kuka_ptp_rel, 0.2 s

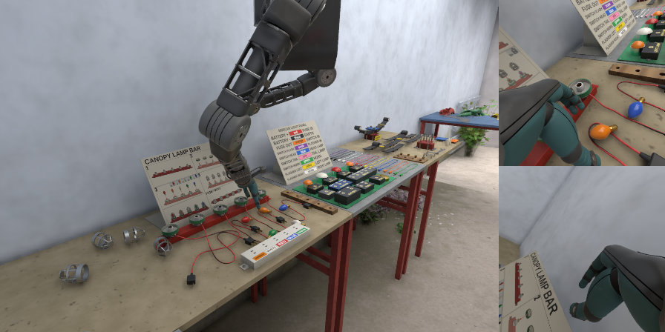R joints -59 23 7 134 -4 -2 22, 318 -273 327, 57 10 -81, 80 15 58, 16, tips 15 25 125, 15 69 126, 7 44 74, -10 40 66. L joints 35 12 -115 79 55 -20 -2, 118 -101 61, -31 0 -95, -3 100 1, 76, tips 15 -1 124, 24 -92 125, 6 -92 125, -10 -40 66. Torso joints 670. Base. Camera 189 993 588, -4 -95 -32, -100 5 -2

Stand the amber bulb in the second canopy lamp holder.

L: PTP_REL {A1 -1.89, A2 -0.61, A3 0.26, A4 -1.59, A5 -1.86, A6 0.70, A7 0.26}
L: GRIP(52.8)
L: SET_thumb({thumb_x 0.1, thumb_y -9.3, thumb_z 0.0})
L: SET_index({index_x 0.0, index_y 10.1, index_z 0.0})
L: SET_middle({middle_x 0.0, middle_y 9.5, middle_z 0.0})
